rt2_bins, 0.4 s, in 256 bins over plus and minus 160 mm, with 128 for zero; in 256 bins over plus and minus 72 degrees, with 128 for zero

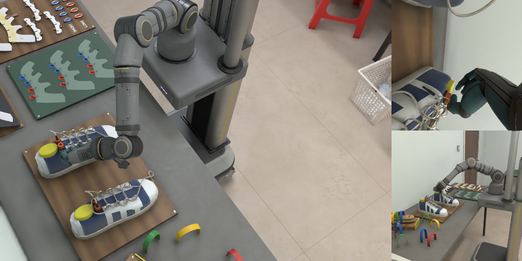R 549 185 941, 5 -82 -57, 100 4 4, 6, tips 15 27 91, 15 53 92, 5 37 62. Base. Camera 723 892 2103, -38 -41 -83, -82 57 9

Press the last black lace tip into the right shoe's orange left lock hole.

0 122 128 112 137 119 125 238 128 128 128 128 128 128 128 128 128 128 128 128
